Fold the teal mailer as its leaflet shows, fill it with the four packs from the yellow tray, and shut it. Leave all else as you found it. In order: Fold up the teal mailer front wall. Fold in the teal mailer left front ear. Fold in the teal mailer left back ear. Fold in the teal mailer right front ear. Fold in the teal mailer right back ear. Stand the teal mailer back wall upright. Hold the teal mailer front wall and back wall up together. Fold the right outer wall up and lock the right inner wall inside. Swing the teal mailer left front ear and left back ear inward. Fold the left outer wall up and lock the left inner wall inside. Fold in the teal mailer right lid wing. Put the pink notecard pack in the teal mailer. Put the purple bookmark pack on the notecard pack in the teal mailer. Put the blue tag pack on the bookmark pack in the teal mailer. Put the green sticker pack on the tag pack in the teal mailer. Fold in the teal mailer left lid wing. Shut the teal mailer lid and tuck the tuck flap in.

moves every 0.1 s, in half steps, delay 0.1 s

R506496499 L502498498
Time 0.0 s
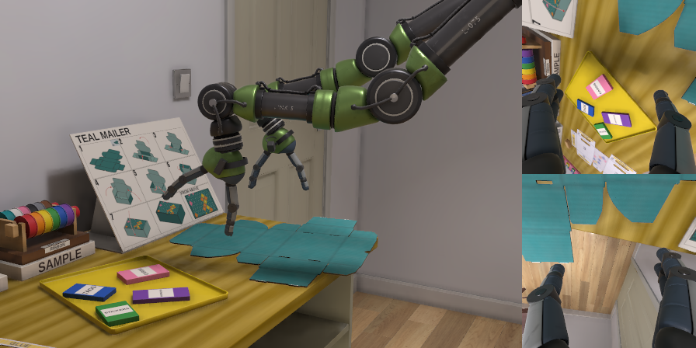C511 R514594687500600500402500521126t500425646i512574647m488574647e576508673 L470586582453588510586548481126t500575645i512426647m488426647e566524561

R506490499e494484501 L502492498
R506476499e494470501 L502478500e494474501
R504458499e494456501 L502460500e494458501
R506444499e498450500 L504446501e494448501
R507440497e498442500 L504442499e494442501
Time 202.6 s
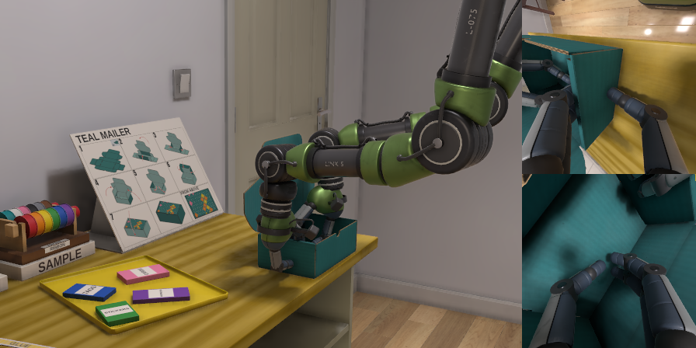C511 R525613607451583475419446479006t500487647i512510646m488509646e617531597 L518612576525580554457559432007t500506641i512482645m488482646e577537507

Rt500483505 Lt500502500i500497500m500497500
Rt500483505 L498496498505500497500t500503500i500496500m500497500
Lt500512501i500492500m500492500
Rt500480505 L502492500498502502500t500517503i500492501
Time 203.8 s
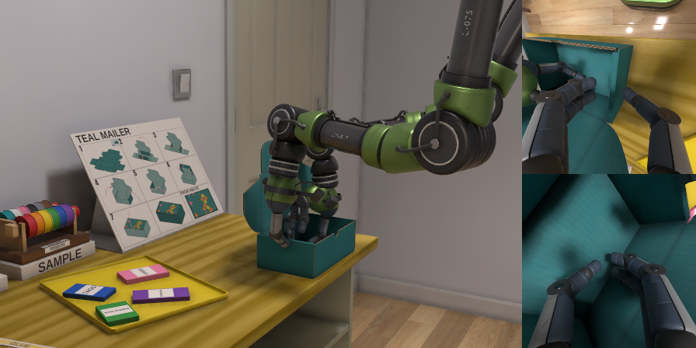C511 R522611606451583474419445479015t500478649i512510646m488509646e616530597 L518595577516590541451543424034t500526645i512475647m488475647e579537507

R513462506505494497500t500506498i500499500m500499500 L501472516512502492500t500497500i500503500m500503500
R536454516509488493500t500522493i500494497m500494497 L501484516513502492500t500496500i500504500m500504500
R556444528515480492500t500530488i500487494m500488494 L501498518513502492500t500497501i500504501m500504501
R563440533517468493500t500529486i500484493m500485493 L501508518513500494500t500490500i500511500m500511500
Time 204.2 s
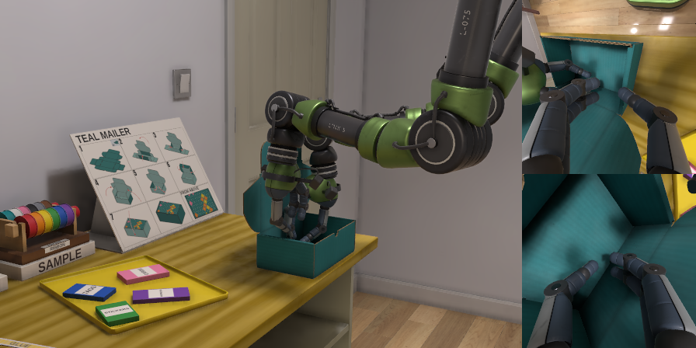C511 R523605607453584475419447476011t500480647i512508646m488508646e617531597 L518590580519587545452548427025t500521645i512479646m488479646e578537508

R559442538517456497500t500516492i500490496m500490496 L501514518511500494500t500496499i500504499m500504499
R550450539514446500500t500493505i500508504m500508504 L499514516511500494500t500498500i500503500m500503500
R544458540513442504500 L500512514509500495500t500498500i500502500m500502500
R538468541509440508500 L500510510507500497500t500490497i500508498m500508498
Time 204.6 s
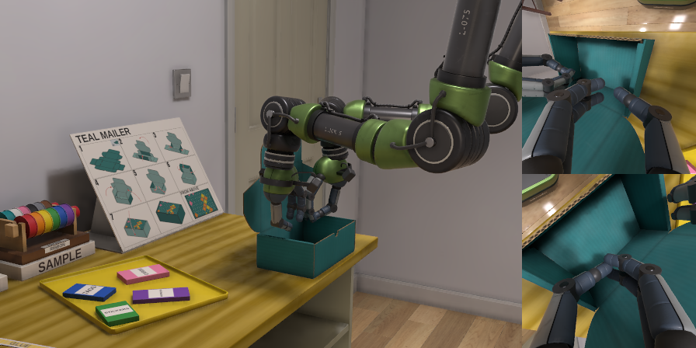C511 R532596612460588473425452454000t500495642i512503644m488503644e624533596 L518591583523583550454555430013t500516645i512486646m488486646e577537508

R534482540502440512500t500497501 Lt500498500i500503500m500503500
R529494535495444515500 Lt500498499i500503499m500503499
R521502530491452517500 Lt500492496i500507497m500507497
R515504521492466513500 Lt500499500i500501500m500501500
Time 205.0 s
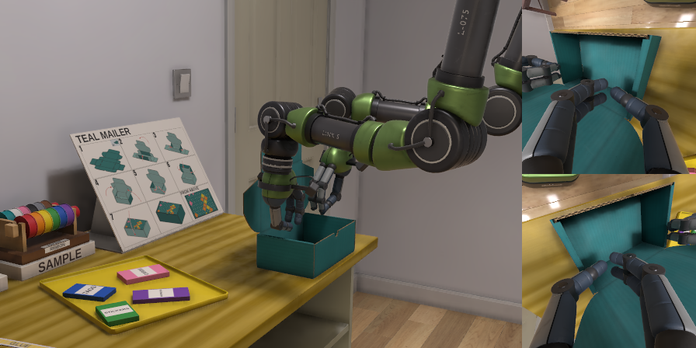C511 R537592619466586463447450432004t500489646i512509647m488509647e628534597 L518593585524582553454557432004t500511644i512490646m488490646e576537509

R508504512 Lt500494497i500505498m500505498
Lt500489495i500509496m500509496
Lt500503502i500498501m500498501
Lt500504503i500498502m500498502
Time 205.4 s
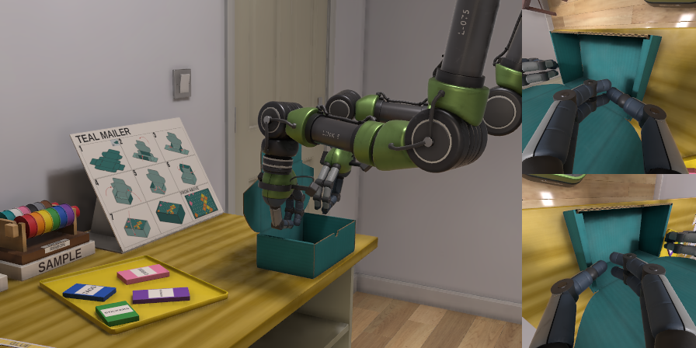C511 R539593621467583455460444427004t500489646i512510647m488510647e629534598 L518593585524582553454557432000t500504641i512496644m488496644e576537509

Lt500507504i500495503m500495503
Li500496502m500496502
hold
L502498498
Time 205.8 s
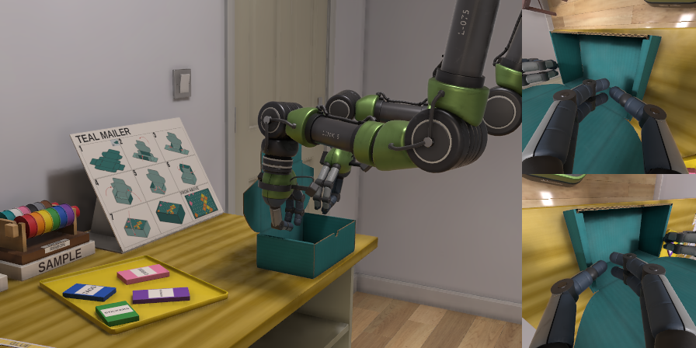C511 R539593621467583455460444427004t500489646i512510647m488510647e629534598 L518593585524582553454557432001t500510645i512491646m488491646e576537509

L505496497
R501498496
hold
hold
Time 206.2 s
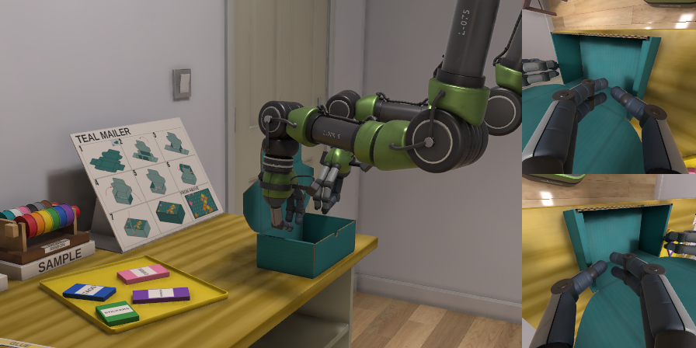C511 R539593621467583455460444427004t500489646i512510647m488510647e629534598 L518592584524582553454557432004t500511645i512490647m488490647e577537508

R502500498
hold
L502500500
R500512498 L500514498
R497530495 L499530494
R495540493 L497540493
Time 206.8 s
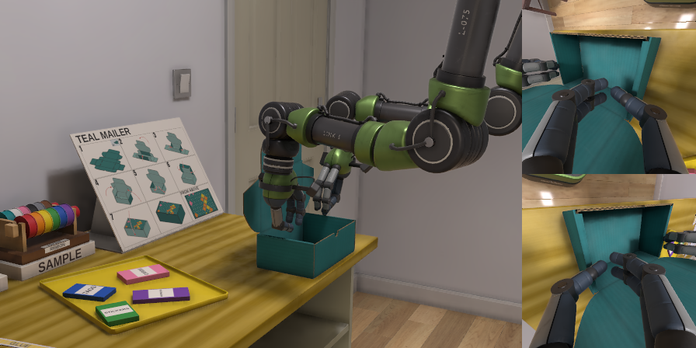C511 R539594621467583455460444427004t500489646i512510647m488510647e629534598 L518593584524582553454557432004t500511645i512490647m488490647e577537508

R497542493 L497542493
R501540496 L499538496
R503542496t500493503 L500538498
R503540496t500489505 L502534500t500509504
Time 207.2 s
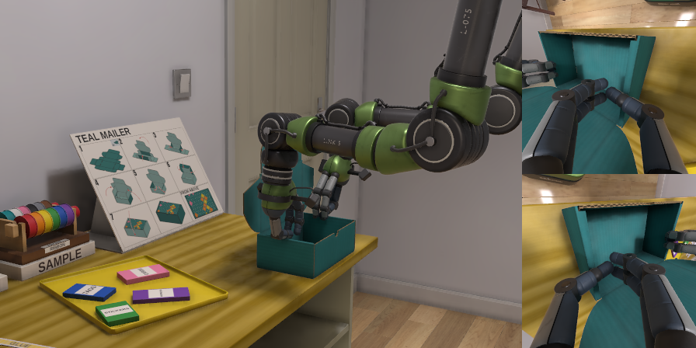C511 R538598621467583456461445426000t500499641i512510647m488510647e628534599 L517598583523582553454557432000t500503642i512490647m488490647e576536508

R501534494t500485507 Lt500513506
R498522489t500480509 L507518507t500517507
R495510483t500477510 L512506514t500520508
R490496476t500475510 L515492521t500523509
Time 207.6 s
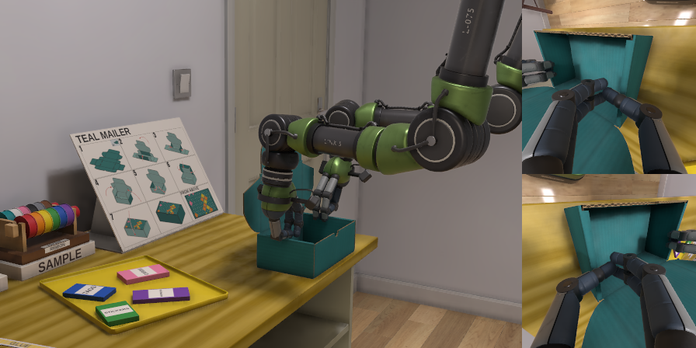C511 R538599621467584457460446426000t500501640i512510647m488510647e628534599 L517599583522582552453556432000t500500640i512490647m488490647e576536509

R487484471t500474509 L518480525t500523509
R487476471t500477507 L518472525t500520507
R488472474496498501500 L516468523t500515504
R496472487495498503500 L523476532496500501500t500507502
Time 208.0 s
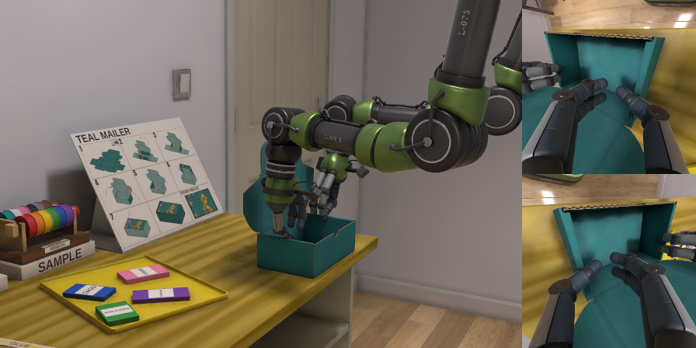C511 R536595617468584456460446426014t500479649i512510647m488510647e628534598 L519595587523582552454556431014t500521649i512490647m488490647e576537509

R508474503493498507500t500498499i500502500m500502500 L531488546487498508500t500495499
R522474524490498509500t500508497i500505500m500505500 L541516558478498512500t500488497
R532476540488498512500t500512496i500502500m500502500 L544544564475498514500t500488496
R536474549488498514500t500506497i500506500m500506500 L535572555482500511500t500492497
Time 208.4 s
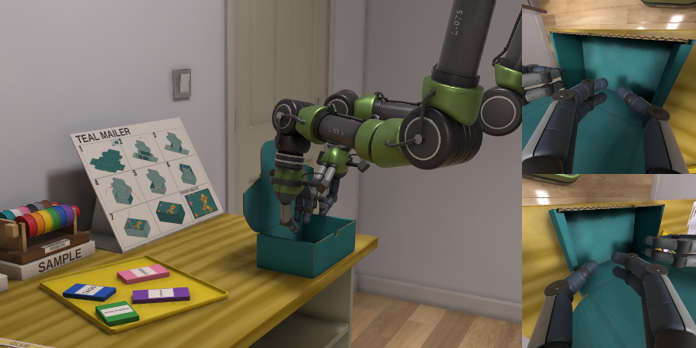C511 R537591618466581453462442428018t500477648i512513647m488513647e629534598 L524595594520587546453549427010t500517648i512490647m488490647e575536512

R538474553486500514500t500504498i500502500m500502500 L522588540
R534472552486500514500t500496499i500507500m500507500 L511588522495500503500
R528468551484500513500t500499500i500502500m500502500 L507576509
R522466548481498515500t500493500i500507500m500507500 L502556502
